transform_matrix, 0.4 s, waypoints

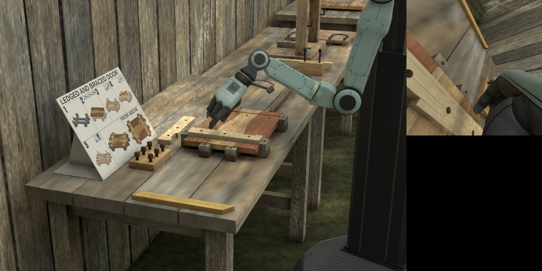R 413 -426 103, 6 -49 -87, 99 15 -1, 41, tips 20 15 149, 19 97 150, 8 53 89, -13 48 80. Base. Camera 2073 911 870, -71 -60 -36, -64 77 -1
matrix: -0.134 0.989 0.062 0.413 0.858 0.148 -0.492 -0.426 -0.496 -0.013 -0.868 0.103; gripper: 0.041; thumb: 0.020 0.015 0.149; index: 0.019 0.097 0.150; middle: 0.008 0.053 0.089; ring: -0.013 0.048 0.080
base: 0.000 0.000 0.000

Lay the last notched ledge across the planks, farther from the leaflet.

matrix: 0.176 0.983 -0.052 0.406 0.954 -0.183 -0.236 -0.482 -0.241 -0.008 -0.970 0.103; gripper: 0.042; thumb: 0.019 0.015 0.149; index: 0.019 0.098 0.150
base: 0.000 0.000 0.001
